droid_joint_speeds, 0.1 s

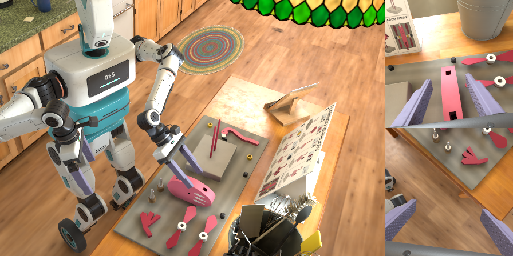R joints 106 68 -75 101 -74 103 -11, 444 -325 199, 17 20 -97, 76 -65 0, 128. L joints 116 -14 -120 60 -96 72 92, 649 -46 133, 67 21 -71, 29 -96 0, 66. Torso joints 346. Base. Camera 1179 -774 1148, -46 60 -66, 74 67 9

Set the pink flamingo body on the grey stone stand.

[0.00, 0.00, 0.00, 0.01, 0.00, 0.00, 0.01, 0.00, -0.01, 0.00, 0.01, 0.01, -0.02, 0.00, 0.02, 0.48, 0.001, 0.000, 0.000, 0.00]
